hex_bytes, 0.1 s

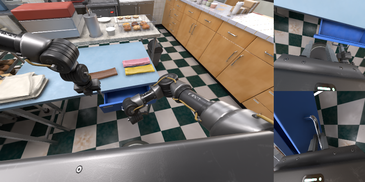R -38 679 313, -14 79 60, 18 61 -77, 12. L -248 452 306, -4 98 20, 98 0 21, 44. Base. Head -6 54. Camera 1422, 0 81 58, 100 0 0

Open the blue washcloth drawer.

7FE81E7EA7ED800800FEC8008008008008008009A1800800800800800
